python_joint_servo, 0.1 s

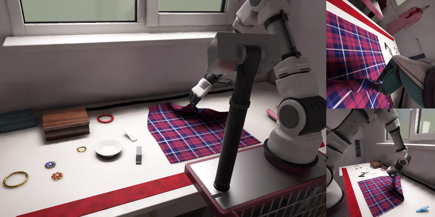R joints 2 35 -2 118 -119 -53 -4, 756 7 88, 36 22 -91, -53 85 0, 1, tips 14 29 124, 18 46 124, 6 45 63, -10 43 56. Camera -200 615 652, 80 -38 -47, -40 -92 6
arm.servo_j([0.033, 0.620, -0.028, 2.056, -2.080, -0.919, -0.064])
arm.gripper.move(0.001)
arm.move_thumb(0.014, 0.029, 0.124)
arm.move_index(0.018, 0.046, 0.124)
arm.move_middle(0.006, 0.045, 0.063)
arm.move_ring(-0.010, 0.043, 0.056)

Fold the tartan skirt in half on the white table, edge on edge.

arm.servo_j([-0.012, 0.611, 0.016, 2.098, -1.935, -0.817, -0.045])
arm.move_thumb(0.016, 0.044, 0.120)
arm.move_index(0.020, 0.034, 0.118)
arm.move_middle(0.006, 0.044, 0.063)
arm.move_ring(-0.010, 0.042, 0.056)
